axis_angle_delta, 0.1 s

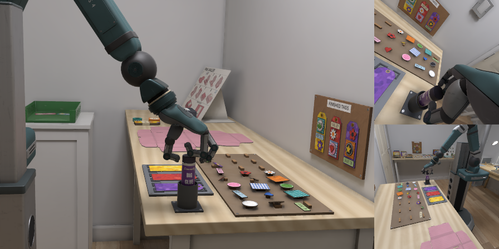R -48 -461 96, 0 0 -100, -25 -97 0, 26, tips 16 18 106, 16 76 107, 6 44 74. Base. Camera -938 -294 343, 97 -17 -17, -17 -98 4

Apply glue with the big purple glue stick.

rotation: -0.09 -0.79 0.60 0.2; gripper: 2.0; thumb: 0.1 0.5 0.0; index: 0.0 -0.3 0.0; middle: 0.0 0.0 -0.1
base: 0.0 0.0 0.0
